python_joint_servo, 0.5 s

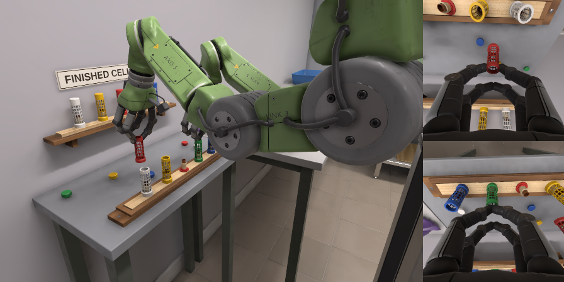R joints -21 -15 46 94 121 138 55, 485 -73 912, 33 1 -94, -1 100 0, 0, tips 18 -6 145, 18 4 143, -18 5 146, -18 -5 146. L joints -14 -16 75 62 39 -125 -33, 552 104 955, 35 1 -94, -1 100 0, 15, tips 18 14 145, 18 -17 145, -18 -4 141, -18 5 141. Torso joints 700. Base. Camera 29 509 1191, 51 -77 -38, -83 -55 -1
right.servo_j([-0.362, -0.255, 0.808, 1.647, 2.114, 2.403, 0.960])
right.gripper.move(0.000)
right.move_thumb(0.018, -0.006, 0.145)
right.move_index(0.018, 0.004, 0.143)
right.move_middle(-0.018, 0.005, 0.146)
right.move_ring(-0.018, -0.005, 0.146)
left.servo_j([-0.244, -0.286, 1.302, 1.089, 0.677, -2.188, -0.575])
left.gripper.move(0.015)
left.move_thumb(0.018, 0.014, 0.145)
left.move_index(0.018, -0.017, 0.145)
left.move_middle(-0.018, -0.004, 0.141)
left.move_ring(-0.018, 0.005, 0.141)
torso.move(0.700)
base.move(0.000, 0.000, 0.000)

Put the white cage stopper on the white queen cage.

right.servo_j([-0.172, -0.193, 0.747, 1.611, 2.294, 2.203, 0.927])
right.gripper.move(0.033)
right.move_thumb(0.018, -0.025, 0.147)
right.move_index(0.018, 0.025, 0.147)
right.move_middle(-0.018, 0.025, 0.147)
right.move_ring(-0.018, -0.025, 0.147)
left.servo_j([-0.516, -0.385, 1.413, 1.106, 0.660, -2.299, -0.273])
left.gripper.move(0.000)
left.move_thumb(0.018, -0.023, 0.120)
left.move_index(0.018, 0.034, 0.106)
left.move_middle(-0.018, 0.033, 0.110)
left.move_ring(-0.018, -0.032, 0.111)
torso.move(0.699)
